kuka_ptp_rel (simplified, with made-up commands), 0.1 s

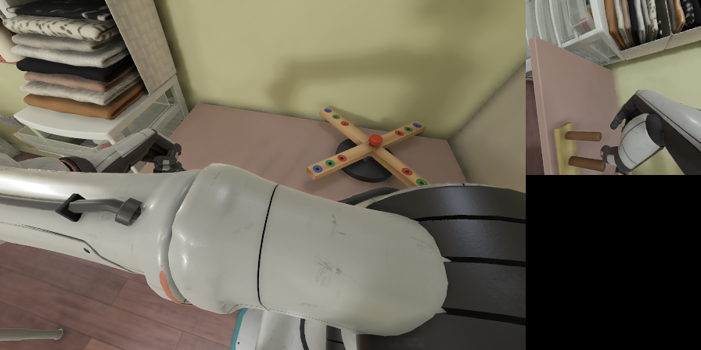R joints -92 6 96 -88 110 20, 240 440 177, 35 -50 -79, 87 50 6, 24, tips 21 35 177, 22 97 178, 9 62 105, -14 57 94, -30 55 85. Torso joints 421. Camera 13 178 558, 61 16 -78, 25 -97 0

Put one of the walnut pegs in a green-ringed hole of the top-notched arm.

PTP_REL {A1 -0.53, A2 0.32, A3 1.60, A4 0.41, A5 -2.18, A6 1.46}
